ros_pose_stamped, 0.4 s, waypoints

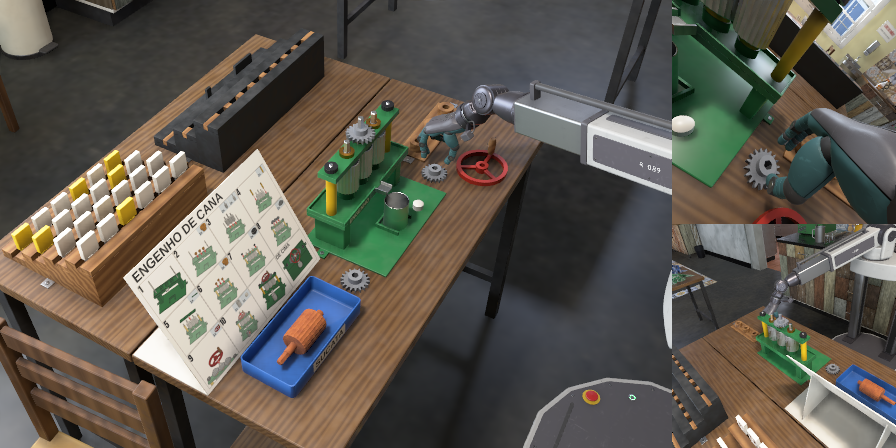R 735 -231 64, 0 1 -100, 100 -2 0, 44, tips 15 18 122, 24 77 123, 6 77 123, -8 31 78, -18 32 70. Base. Camera 215 1208 1324, 35 -62 -70, -87 -49 0
pose: {position: {x: 0.7351, y: -0.2313, z: 0.0641}, orientation: {x: -0.716, y: -0.698, z: -0.003, w: 0.002}}
gripper: {position: 0.0443}
thumb: {thumb_x: 0.0149, thumb_y: 0.0179, thumb_z: 0.1218}
index: {index_x: 0.0237, index_y: 0.0773, index_z: 0.1228}
middle: {middle_x: 0.0065, middle_y: 0.0771, middle_z: 0.1229}
ring: {ring_x: -0.0084, ring_y: 0.0310, ring_z: 0.0783}
little: {little_x: -0.0180, little_y: 0.0324, little_z: 0.0701}
base: {forward: 0.0000, left: 0.0000, turn_left: 0.000}

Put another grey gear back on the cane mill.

pose: {position: {x: 0.7345, y: -0.2316, z: 0.0266}, orientation: {x: -0.719, y: -0.695, z: 0.002, w: -0.002}}
gripper: {position: 0.0447}
thumb: {thumb_x: 0.0150, thumb_y: 0.0180, thumb_z: 0.1219}
index: {index_x: 0.0234, index_y: 0.0781, index_z: 0.1228}
ring: {ring_x: -0.0084, ring_y: 0.0308, ring_z: 0.0778}
little: {little_x: -0.0178, little_y: 0.0322, little_z: 0.0702}
base: {forward: 0.0000, left: -0.0001, turn_left: 0.000}
